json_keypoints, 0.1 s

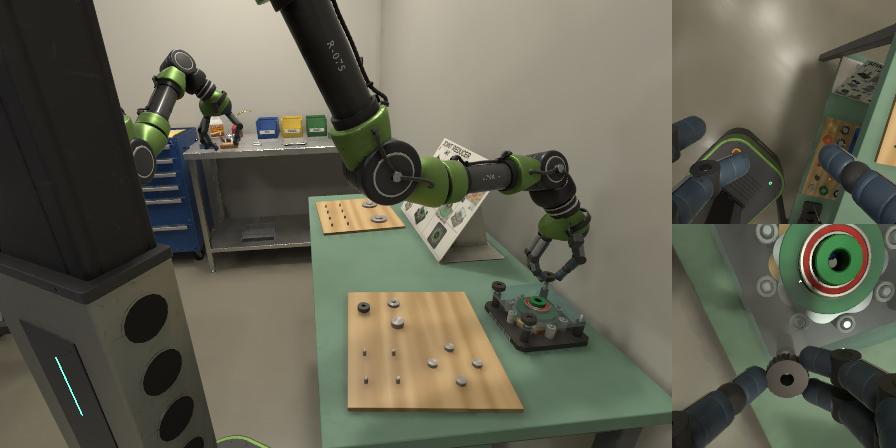R 447 -637 90, -1 2 -100, -28 96 2, 20, tips 0 -19 146, 12 18 147, -12 18 146. L 512 279 307, 18 3 -98, 66 -75 10, 57, tips 0 31 145, 12 -57 147, -12 -29 147. Base. Camera -345 -508 515, 82 40 -41, 42 -91 -3
{"right": {"points": [447.6, -639.8, 210.1, 452.4, -656.3, 89.7, 441.4, -617.9, 90.6], "thumb": [0.0, -18.8, 145.6], "index": [11.5, 18.3, 146.5], "middle": [-11.5, 18.3, 146.2]}, "left": {"points": [491.3, 275.7, 425.2, 537.8, 250.2, 310.9, 487.1, 308.0, 303.4], "thumb": [0.0, 31.0, 145.5], "index": [11.5, -57.4, 146.9], "middle": [-11.5, -29.4, 146.9]}, "base": [0.0, 0.0, 0.000]}

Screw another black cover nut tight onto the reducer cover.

{"right": {"points": [447.3, -640.0, 207.0, 450.1, -649.3, 86.7, 443.2, -625.2, 87.3], "thumb": [0.0, -12.2, 143.8], "index": [11.5, 11.8, 144.6], "middle": [-11.5, 13.1, 144.9]}, "left": {"points": [491.1, 275.8, 425.3, 537.7, 250.2, 311.0, 486.9, 308.0, 303.5], "thumb": [0.0, 31.2, 145.5], "index": [11.5, -57.4, 147.0], "middle": [-11.5, -29.9, 146.8]}}
